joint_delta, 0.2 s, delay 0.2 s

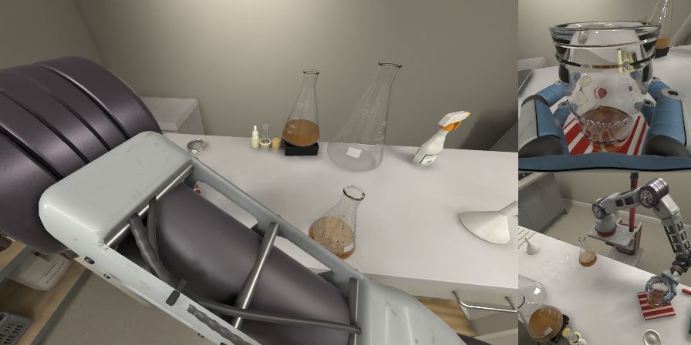R joints -73 54 90 -83 82 -126, 670 516 117, 93 -31 -18, -32 -95 -1, 78, tips 18 -46 146, 18 48 147, -18 50 146, -18 -47 146. Torso joints 471. Camera 264 199 528, 73 7 -68, 10 -100 0

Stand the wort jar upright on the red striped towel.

R498513495490491507485t500544488i500436474m500435475r500562476
